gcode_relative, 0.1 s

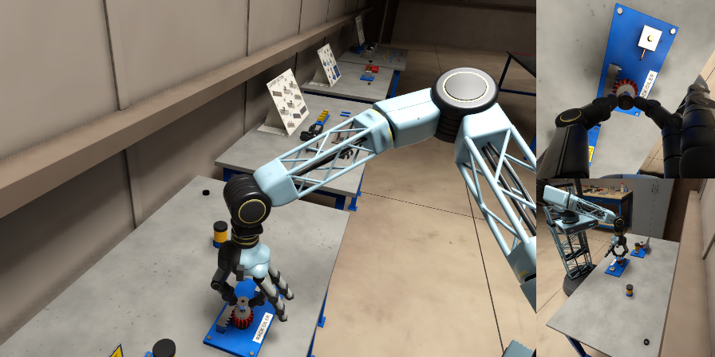R 647 102 97, 0 -1 -100, -77 -64 0, 24, tips 0 -24 175, 30 107 171, 0 23 178, -30 97 176. Base. Camera 188 527 773, 60 -63 -49, -70 -71 6

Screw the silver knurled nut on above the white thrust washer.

G91 G1 X0.3 Y0.0 Z-2.4 A0.0 B0.0 C0.0 S8.9
